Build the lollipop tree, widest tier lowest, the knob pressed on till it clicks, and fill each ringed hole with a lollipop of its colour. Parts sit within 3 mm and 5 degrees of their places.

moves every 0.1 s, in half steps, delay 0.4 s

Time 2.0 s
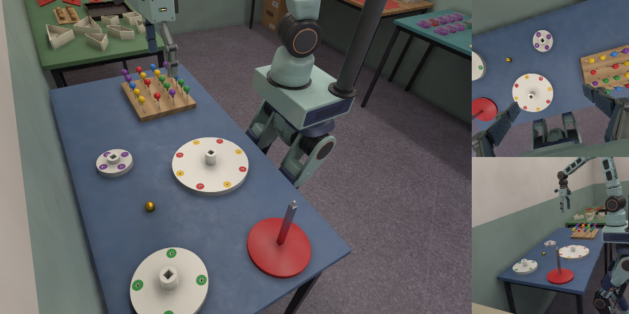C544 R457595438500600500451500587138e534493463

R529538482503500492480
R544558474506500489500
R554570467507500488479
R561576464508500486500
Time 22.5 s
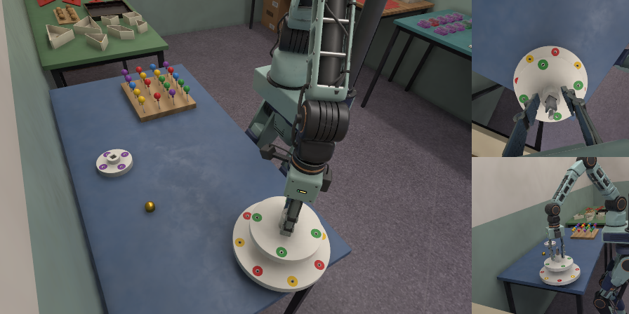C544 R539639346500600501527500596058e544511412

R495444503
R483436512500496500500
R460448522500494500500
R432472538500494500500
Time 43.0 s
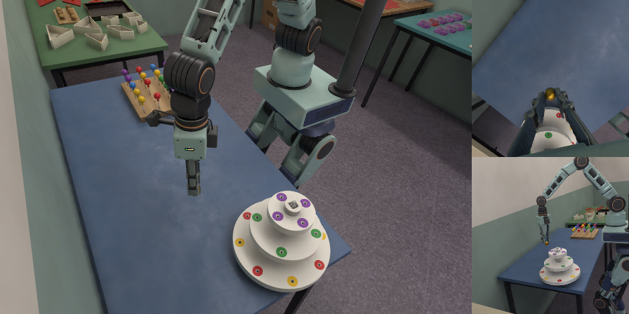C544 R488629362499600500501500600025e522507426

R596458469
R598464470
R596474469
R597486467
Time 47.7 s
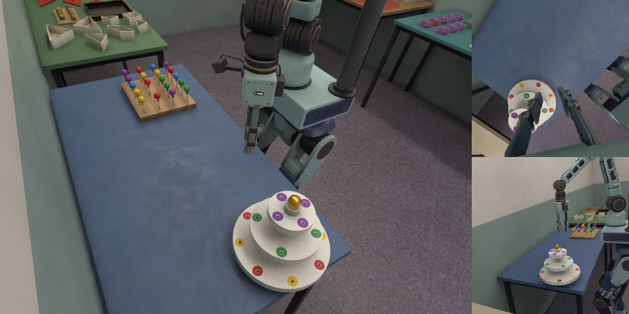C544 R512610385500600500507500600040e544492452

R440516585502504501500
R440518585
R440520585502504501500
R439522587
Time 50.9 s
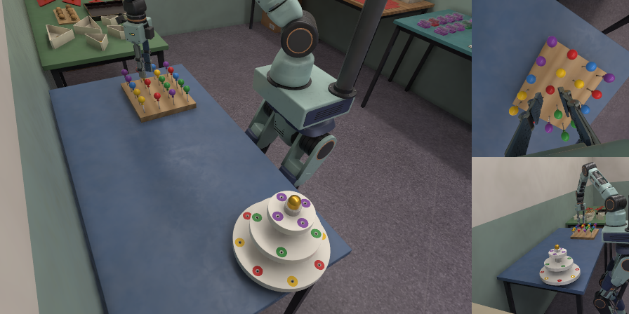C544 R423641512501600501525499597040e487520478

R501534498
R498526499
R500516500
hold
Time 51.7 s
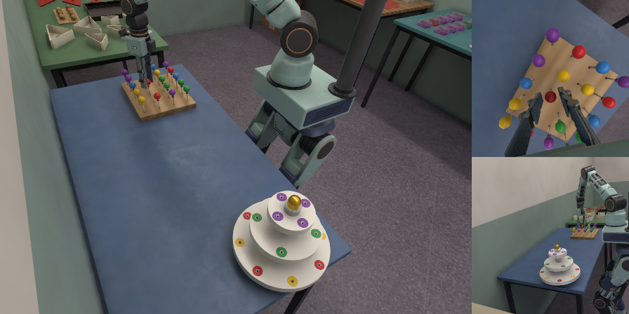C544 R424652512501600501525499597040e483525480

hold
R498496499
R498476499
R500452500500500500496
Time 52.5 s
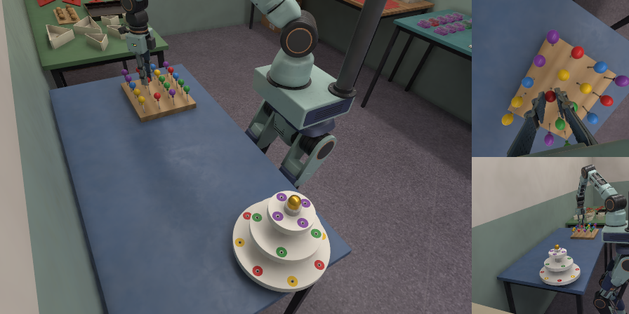C544 R423647512500600500525500597024e485522479

R542438437501506498500
R550460420
R554482413500504497500
R556494409498504499500
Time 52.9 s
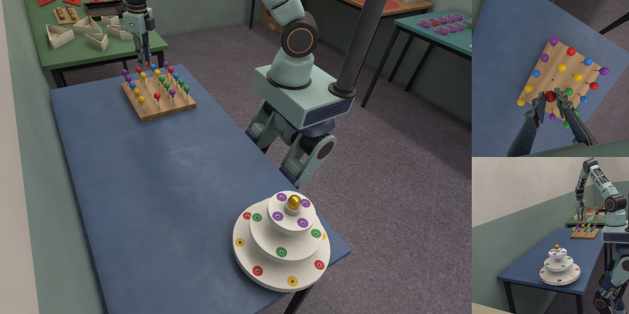C544 R427627506499600501528500596024e496511474

R556502409498504499500
R558504411498504499500
R558504408498504499500
R556504409498504499500
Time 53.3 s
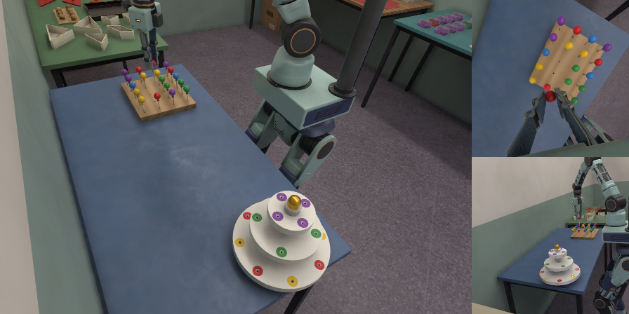C544 R439622487499600501531499595024e509502466

R555506414
R556510409500504497500
R558510408
R556510409498504499500
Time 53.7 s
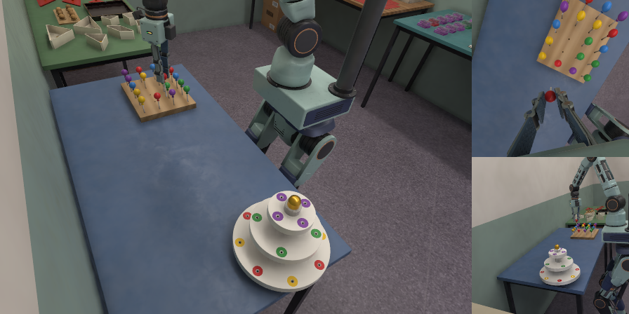C544 R451623468499600501534500594024e520497461

R557510412
R558512411498504499500
R555514411
R555512411498504499500
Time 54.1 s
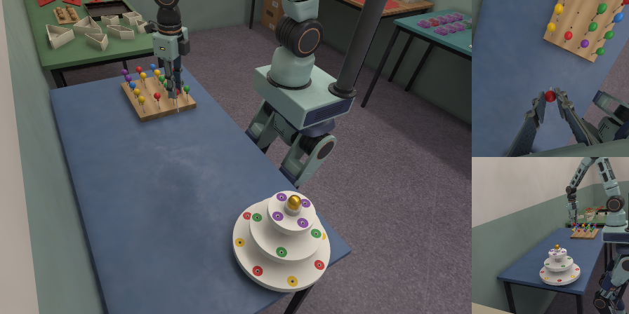C544 R464625448499600501537499593024e528495457

R557512412498504499500
R556512409499504502500
R556514409498504499500
R558514411498504499500
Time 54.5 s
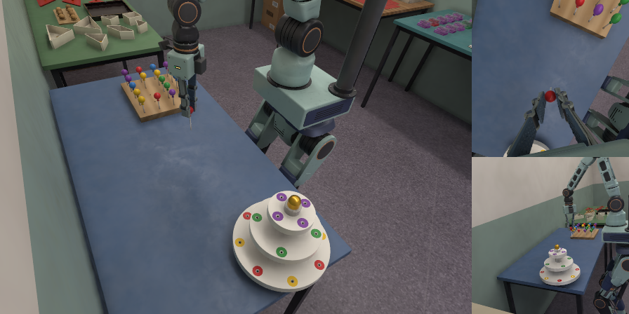C544 R477628428500600501539499592024e532494453

R555514411498504499500
R556512409
R556512409498504499500
R555512411
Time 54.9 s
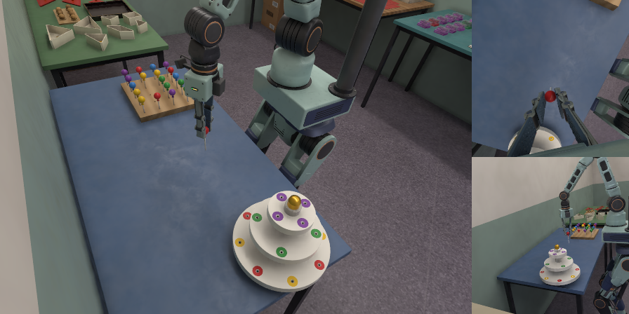C544 R489631408499600501542499591024e534495447

R555512411497504500500
R557512412497504500500
R557512412498504499500
R552512418
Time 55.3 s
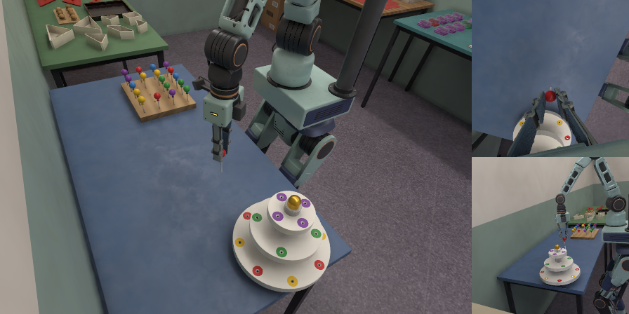C544 R502633388500600501545499590024e535498437

R540510437500502500500
R526506457
R515502478498502499500
hold
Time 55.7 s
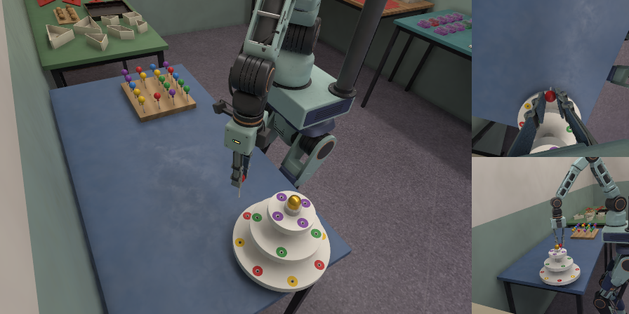C544 R514636369500600501547499588024e537503425

hold
hold
R501512498501500506500
R501524498503500510500
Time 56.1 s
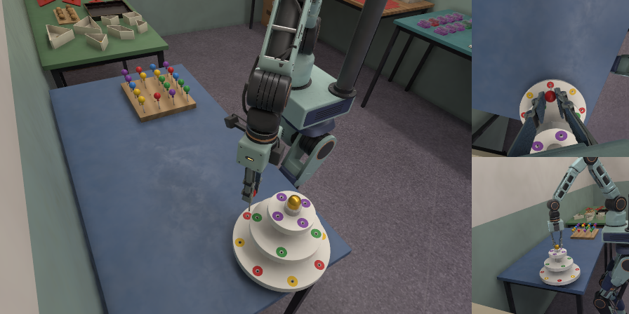C544 R518637364500600501548499588024e539505421

R501526498
R500522500
R500520500
R500520500
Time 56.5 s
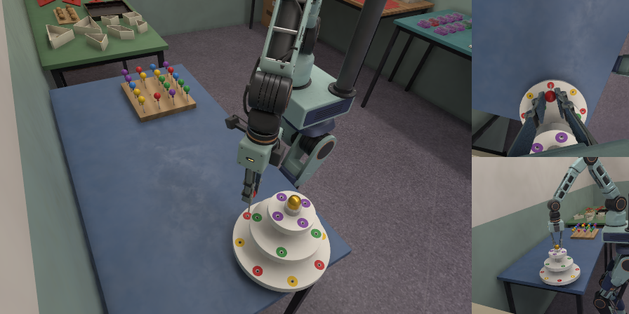C544 R518640363496600502548500588024e540506419

R500518500
R500518500
hold
hold
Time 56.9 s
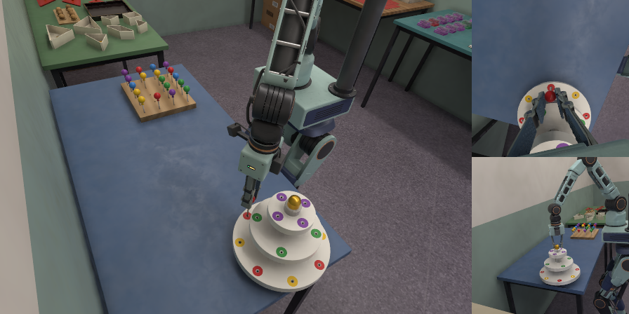C544 R518644363495600502548501588024e540508416

hold
hold
R500500500500500500516
hold
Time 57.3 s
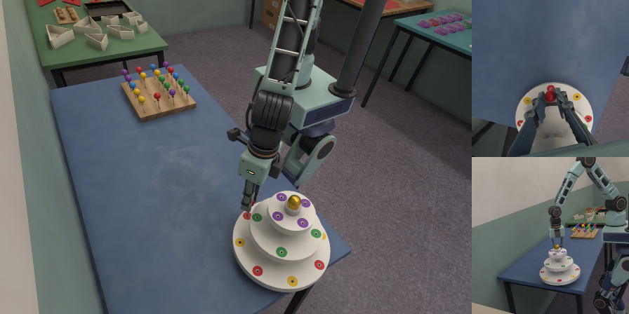C544 R518647363495600502548501588024e539509415

hold
hold
hold
hold
R502488501
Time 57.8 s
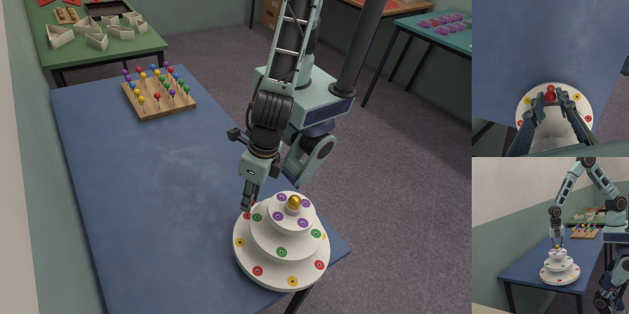C544 R518647363495600502548501588040e539509415

R503464500
R499438504
R490418515
R477422535
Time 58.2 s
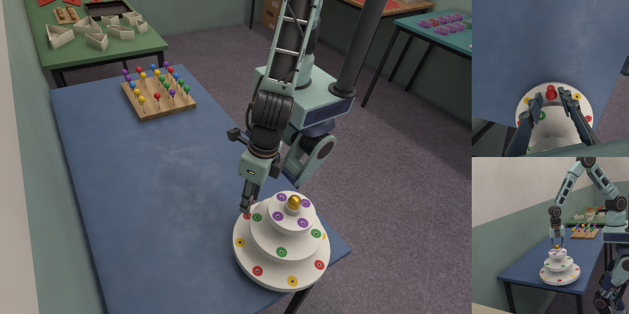C544 R518646363495600502548501588040e540508416

R462440561
R450466580501500498500
R445488586
R443502588
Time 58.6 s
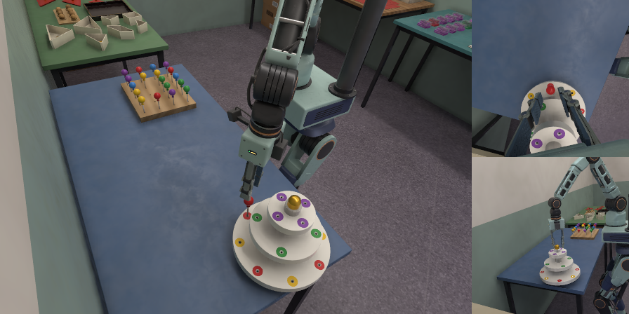C544 R516630367495600501548501588040e542501427

R444508591
R445508589
R445508589
R444510591501500498500
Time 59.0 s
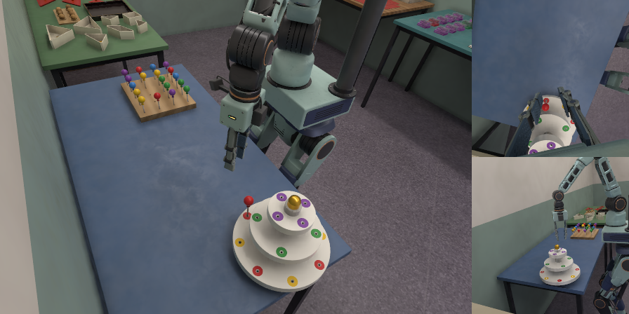C544 R504626386496600501548501588040e540496440

R445510586
R443508588
R445508589
R443510588
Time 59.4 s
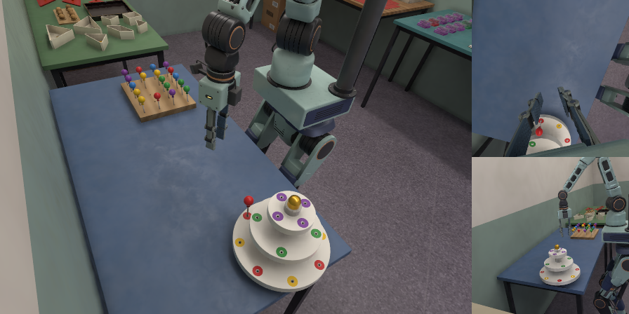C544 R492628406497600501548500588040e537494447

R443510588
R445510589
R445508589500500500500
R443508588
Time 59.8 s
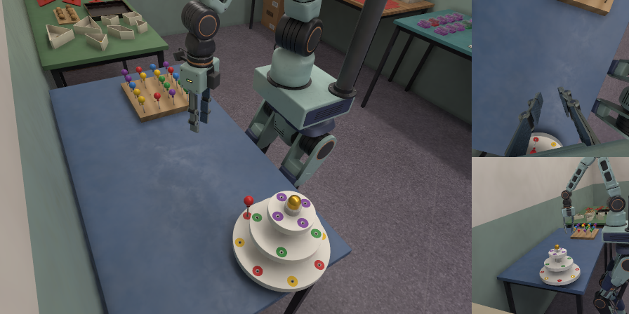C544 R479630425498600501548500588040e533494451

R442510589
R443510588
R445508589
R445508589
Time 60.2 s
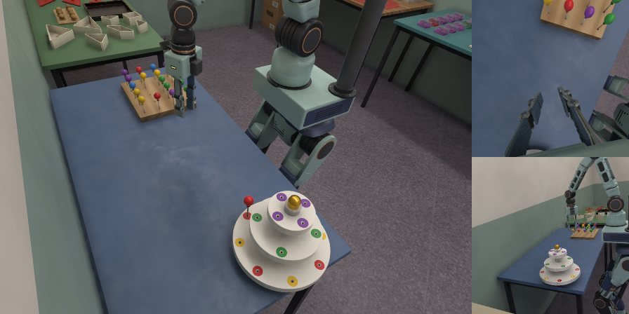C544 R467632445498600500548500588040e526496454

R445510589
R445510589
R444508591500500500500
R444508591
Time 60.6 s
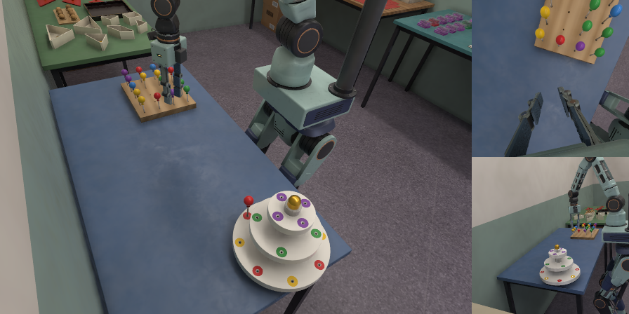C544 R454634464498600500548500588040e515499458

R445510589
R445510589
R445508586
R442508589
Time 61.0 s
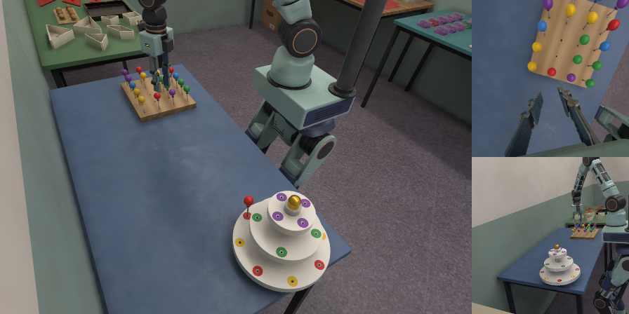C544 R442636484499600500548500588040e504505464

R444510591501500498500
R445510589
R444508591
R445508589
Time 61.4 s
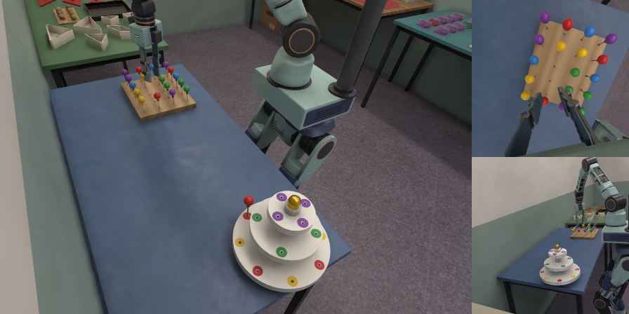C544 R430638504499600500548500588040e493514473

R446508585
R454508571
R466506552
R481504531
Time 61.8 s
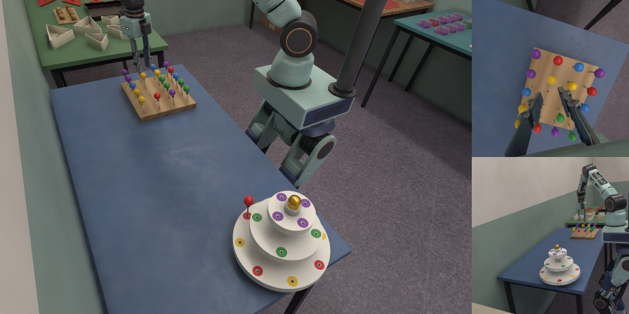C544 R417640524501600500548500588040e483526484

R491500511
R498500503
hold
hold
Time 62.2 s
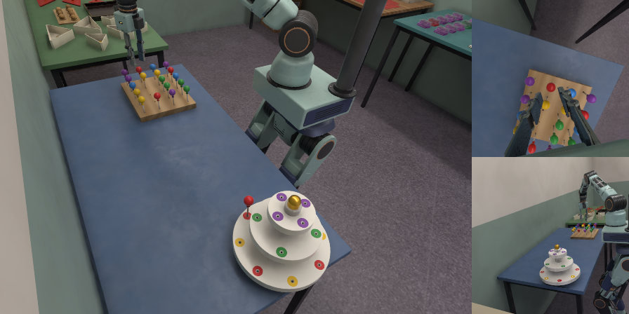C544 R410641535501600500548500588040e478536492

R500514500
R501530498
R501540498
R500538500
R500534500
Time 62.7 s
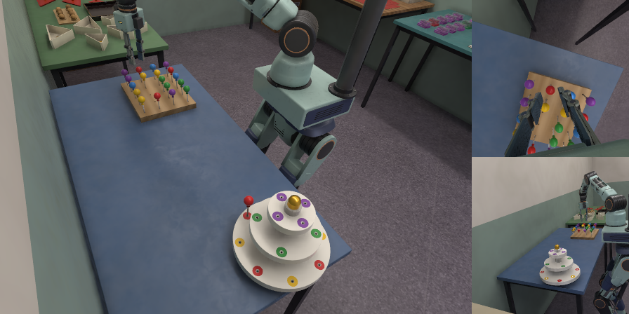C544 R410641536500600501548499588040e478537492

R500526500
R500514500
R500504500
hold
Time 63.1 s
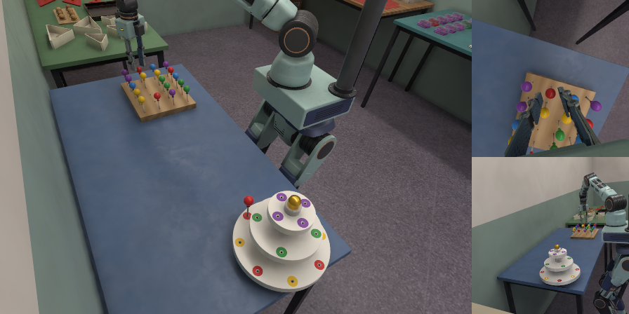C544 R410649536500600501548499588040e476541493

R500500500500500500481
hold
hold
hold
hold
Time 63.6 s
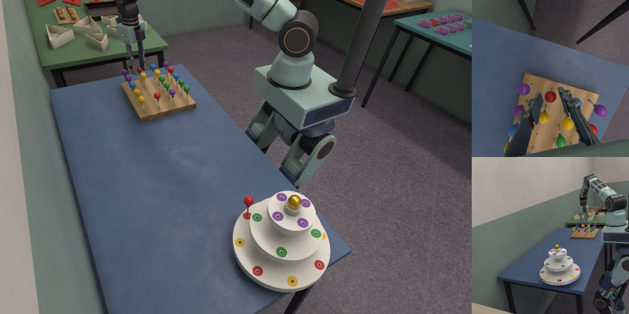C544 R410652536500600501548499588040e476542493

hold
R500500500500500500496
hold
hold
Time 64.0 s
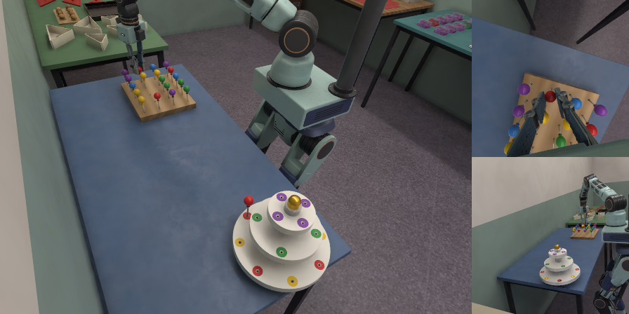C544 R410652536500600501548499588025e476542493

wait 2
Re496502492
Re487510474
Re480516461
R500502500e480518461
R500502500500500500500e480522461
Re480526461
Re480530461
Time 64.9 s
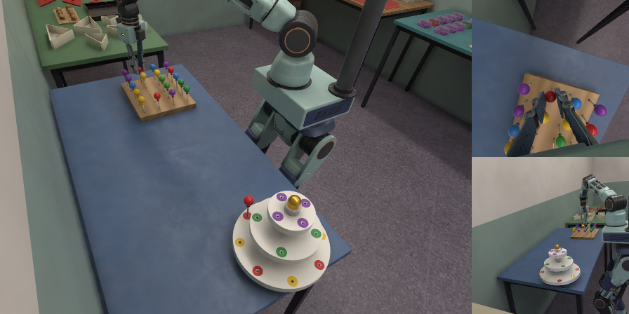C544 R410652536500600500548500588025e473543488

Re481534462
R502502501e483536464
Re483540466
Re484544469
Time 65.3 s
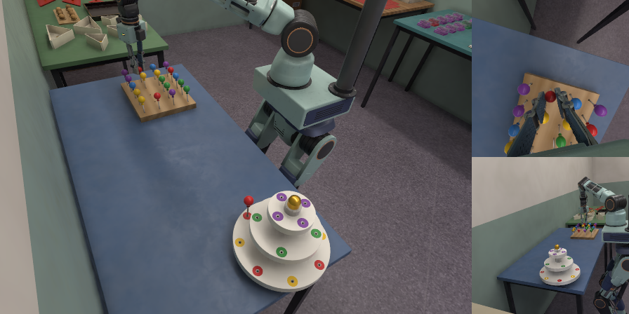C544 R410652536500600500548500588025e469549480

R500484500
R500460500
R502430497
R505412494
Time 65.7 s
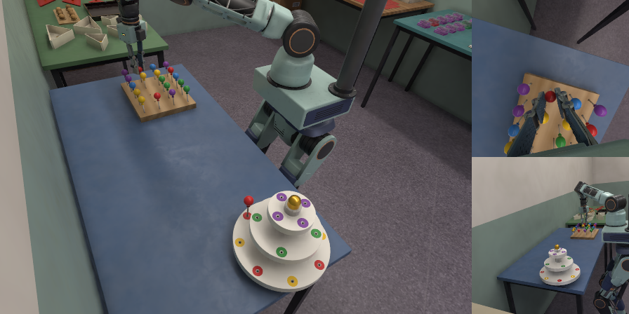C544 R410652536500600500548500588025e466557472

R515404484
R529408470e524440460
R544420451e531438438
R555434437e538436426
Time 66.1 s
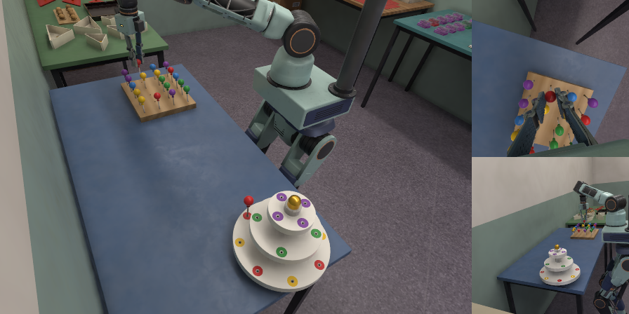C544 R410635535499600501548500588025e468550471

R564454428e546438422
R568468424e552442421
R570476421e559446422
R572478419e565450427
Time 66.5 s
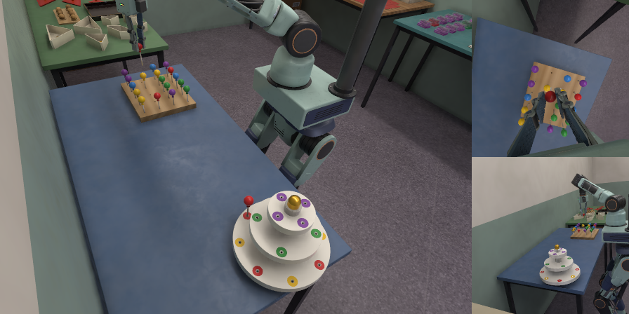C544 R419620525499600501548500588025e475536458

R572480419498500499500e572454432
R572478419e578456434
R572478419e582462438
R570480421e587466441
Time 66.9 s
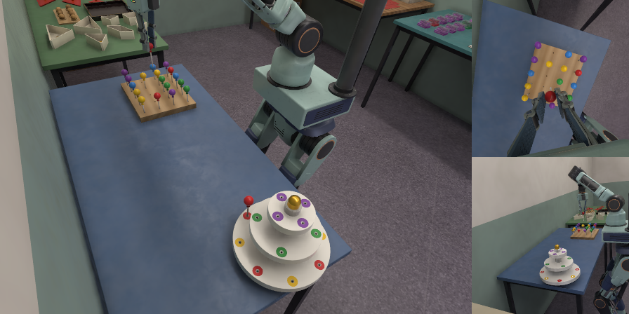C544 R434614508498600501548500588025e489523441

R572478419e592470445
R572478419e596478446
R570480421501500498500e598488447
R570478421e599496446
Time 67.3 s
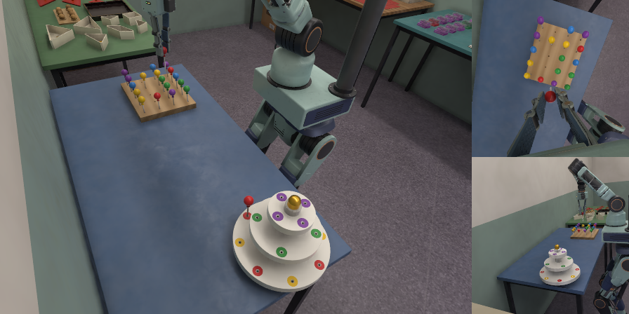C544 R450609491498600500548501588025e507514428

R570478421e597508444
R572478419e600520444
R571478416e602530445
R569480419e600538451
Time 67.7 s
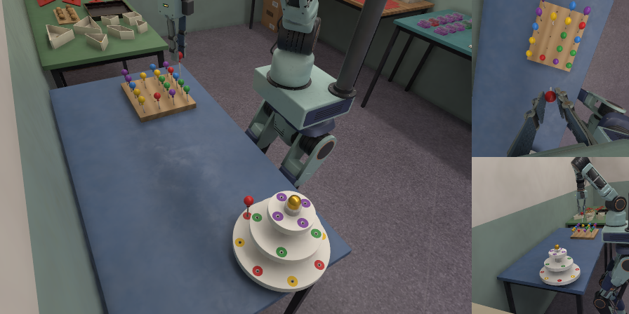C544 R465604473497600501548501588025e530510416

R567484418e600546457
R567486415e601552463
R565488414
R564490413
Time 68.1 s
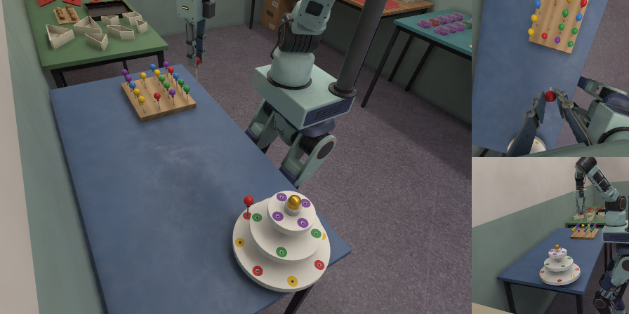C544 R481599456497600501548501588025e553517404

R561494410
R560496407
R558500408
R556502407
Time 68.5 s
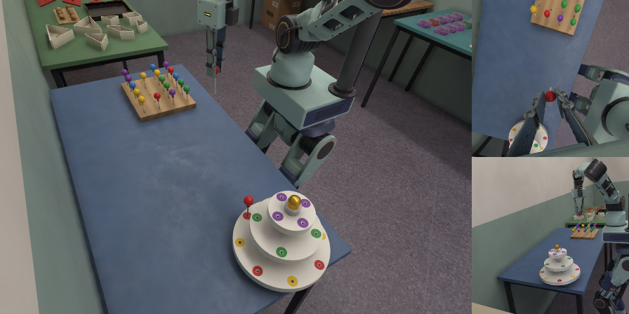C544 R496596437497600501548500588025e576529398

R554504405499500502500e574540523
R554506405e569526532
R556508404e558516536
R553508404e543536516
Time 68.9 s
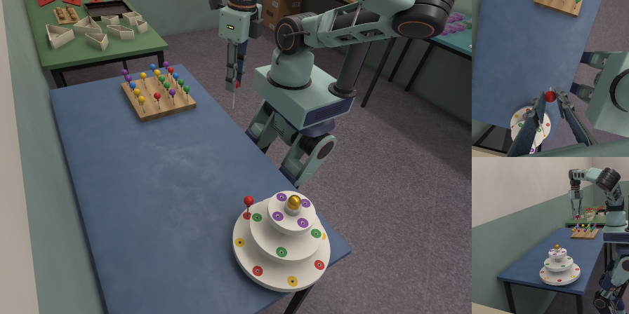C544 R509596417497600501548500588024e595541398

R553506404e529572490
R553506404e518582481
R553508404e509576482
R553508404e507562488
